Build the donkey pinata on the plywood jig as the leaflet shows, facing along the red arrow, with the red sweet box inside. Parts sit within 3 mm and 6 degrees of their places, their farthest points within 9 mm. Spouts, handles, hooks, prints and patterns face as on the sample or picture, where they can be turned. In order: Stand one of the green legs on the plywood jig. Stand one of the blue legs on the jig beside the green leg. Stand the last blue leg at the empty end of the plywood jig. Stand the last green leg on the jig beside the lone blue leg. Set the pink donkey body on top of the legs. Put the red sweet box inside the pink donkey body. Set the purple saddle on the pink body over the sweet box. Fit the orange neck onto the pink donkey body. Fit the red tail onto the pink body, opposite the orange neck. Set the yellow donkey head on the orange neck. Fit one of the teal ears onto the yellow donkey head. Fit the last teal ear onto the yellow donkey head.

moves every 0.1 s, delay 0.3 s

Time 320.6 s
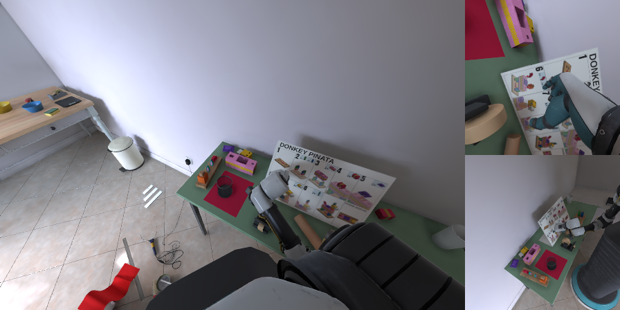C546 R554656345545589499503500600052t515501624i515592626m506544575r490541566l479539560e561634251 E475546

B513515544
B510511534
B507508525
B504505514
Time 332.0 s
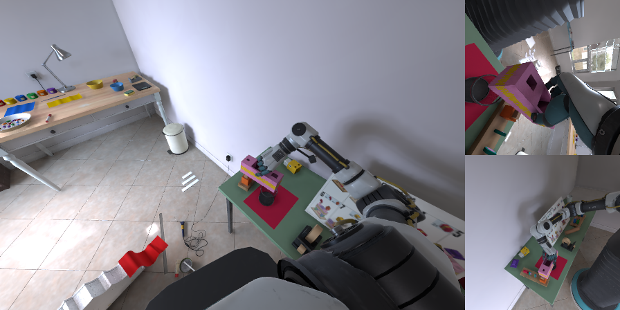C546 R531638357460586530440500420035t517513625i515582626m506545562r490543556l478542551e595598292 E475546

R493496493500491500500
R496497496
hold
R500498499
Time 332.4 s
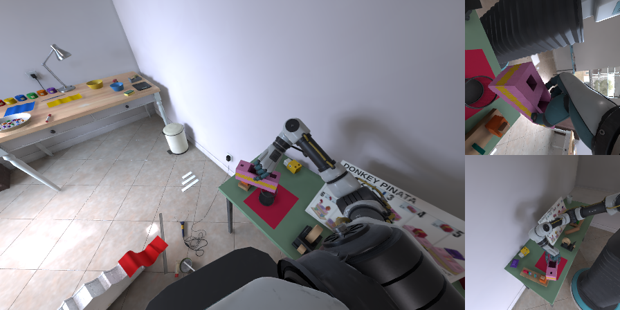C546 R527636352454586519462500408035t516513625i515582626m506545562r490543556l478542551e588604296 E475546

hold
hold
hold
R498499499
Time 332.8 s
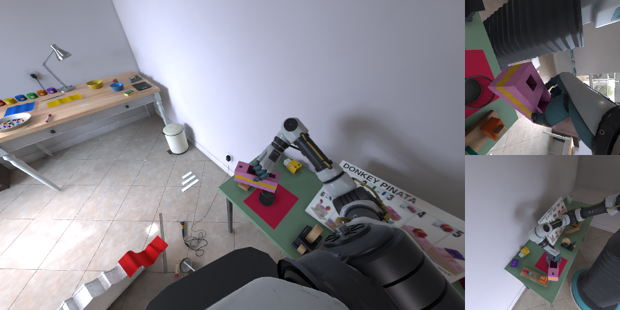C546 R526636351453586518465500406035t516513625i515582626m506545562r490543556l478542551e586605296 E475546

hold
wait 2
B499499499
B496497498
B493495495
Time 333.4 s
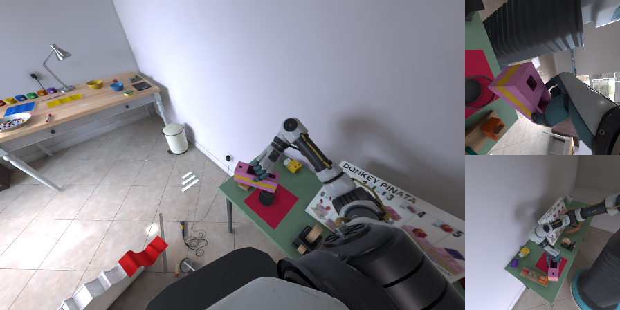C546 R526636351453586518465500406035t516513625i515582626m506545562r490543556l478542551e586605296 E475546

B489492493
B486490491
B483487489
B480485486
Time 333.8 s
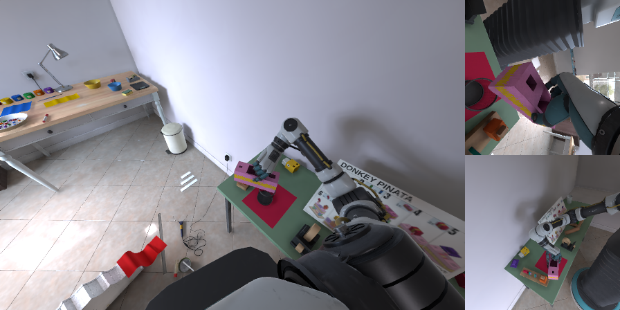C547 R526636351453586518465500406035t516513625i515582626m506545562r490543556l478542551e586605296 E475546

B477483484
B474482483
B471480481
Rt499523496 B469478480
